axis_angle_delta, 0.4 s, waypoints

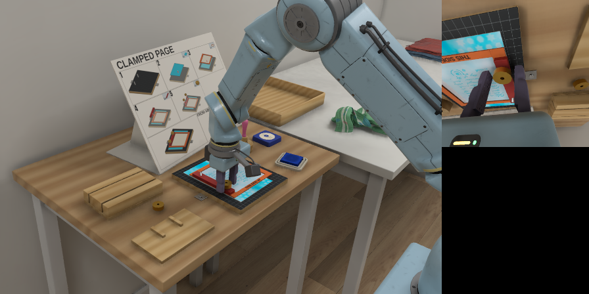R 573 16 840, 1 0 -100, -6 100 0, 36. Camera 44 682 1383, 56 -69 -46, -76 -65 5

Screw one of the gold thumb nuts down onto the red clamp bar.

position: -1.4 -0.8 0.1; rotation: 0.00 0.00 1.00 54.4
